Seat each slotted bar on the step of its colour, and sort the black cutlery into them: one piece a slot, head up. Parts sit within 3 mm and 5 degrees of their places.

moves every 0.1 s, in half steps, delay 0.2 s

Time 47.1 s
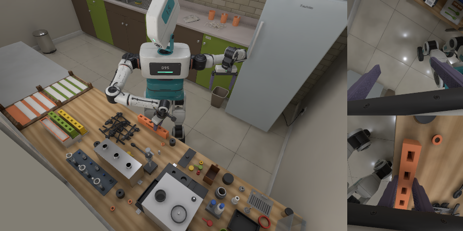C549 R482742434480597514442500419033e421670437 L589691484500600500400500495128e628657539

R420448490e428468517
R390464488e403466531 Le499496504
R376474489e397460541
R375478487e398468551
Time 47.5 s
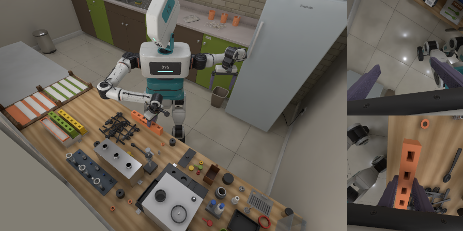C549 R468730432480597514442500419033e411664439 L590691484500600500400500495128e628656539

R375478487e408480556
R373480487e412490563
R375480487e422488567
R375480487
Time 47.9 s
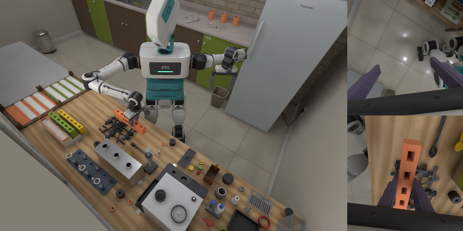C549 R440725429481597514442500419033e388658450 L589691484500600500400500495128e628657539

R375480487
R375480485
R375480487
R375480487
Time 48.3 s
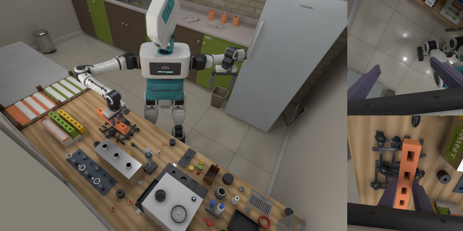C549 R413721426481597514442500419033e372657465 L589691484500600500400500495128e628657539

R375480487e473494550
R375480485
R377480484
R377480484
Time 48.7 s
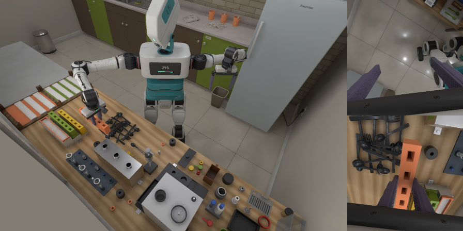C549 R385717423481597515442501419033e364657478 L589691484500600500400500495128e628657539

R375478485
R375478485
R375480485
R374482483e510486478
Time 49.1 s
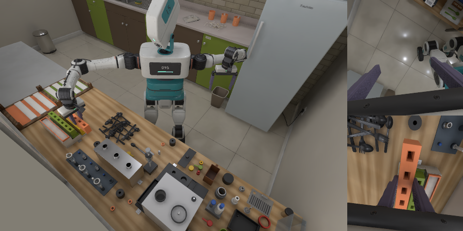C549 R357713420481597515442501419033e361657484 L589691484500600500400500495128e628657539

R378490484e516484468
R389502485
R417530487
R449552490
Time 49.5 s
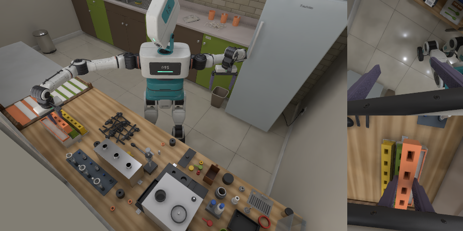C549 R331710417482597515441501419033e363655479 L589691484500600500400500495128e628657539

R477552492
R493542496
R499522496
R501506498
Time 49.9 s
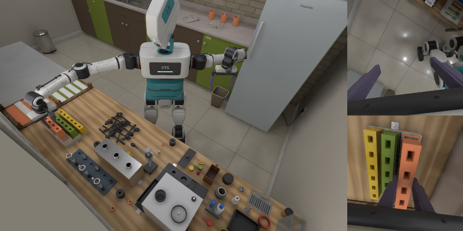C549 R321720415480597515442500419033e366657473 L589691484500600500400500495128e628657539

hold
hold
hold
R500502500
R501506502502500501500
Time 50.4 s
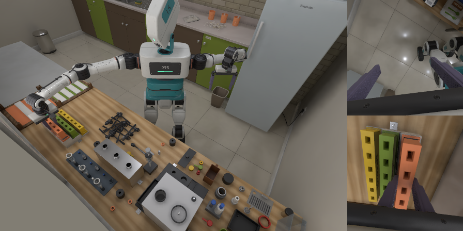C549 R321722415480597514442500419033e366658473 L589691484500600500400500495128e628657539

R501510502
R500510500
R502510499
R502510499
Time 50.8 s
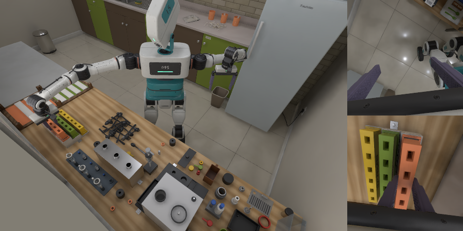C549 R321724415480597515442501419033e366659473 L589691484500600500400500495128e628657539

R500510500
R498510499
R499508496
R499508498
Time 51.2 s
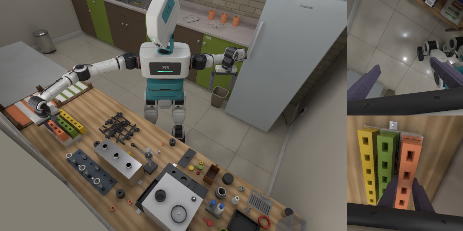C549 R321726415480597515442500419033e366660473 L589691484500600500400500495128e628657539

R499506498
hold
R499504498501500502500
hold
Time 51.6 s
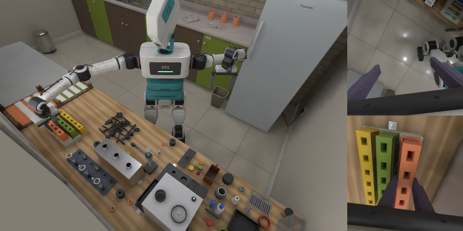C549 R321727415480597515442500419033e367660473 L590691484500600500400500495128e628657539

hold
hold
R499506498
R499508498
hold
hold
R499502498500500500500
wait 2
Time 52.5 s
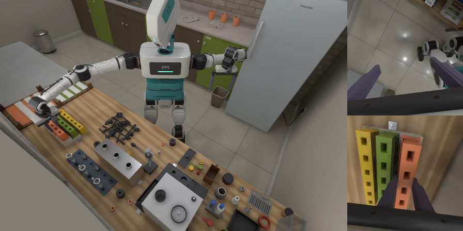C549 R321727415480597514442500419033e367660473 L590691484500600500400500495128e628657539

hold
R500500500
hold
hold
hold
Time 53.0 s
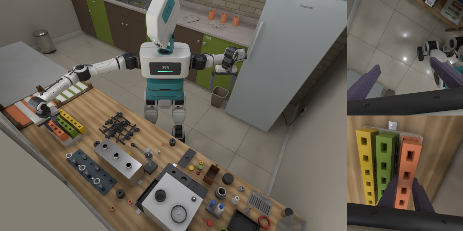C549 R321727415480597514442500419033e366660473 L589691484500600500400500495128e628657539

R500500500500500500510
R500500500500500500508
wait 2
R500498500
R498488501
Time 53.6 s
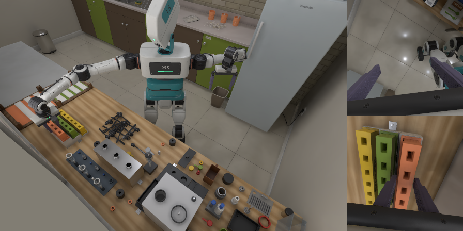C549 R321727415480597514442500419043e366660473 L589691484500600500400500495128e628657539

R501474498
R515458495
R537448491
R573458485502500501500
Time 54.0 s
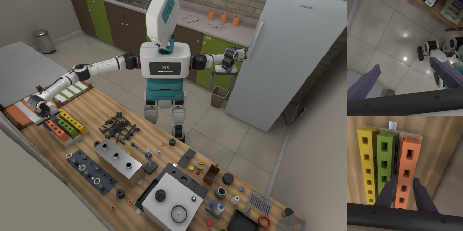C549 R321724415480597514442500419041e366659473 L589691484500600500400500495128e628657539

R602476478
R611496474
R603510476
R578514483e507500490
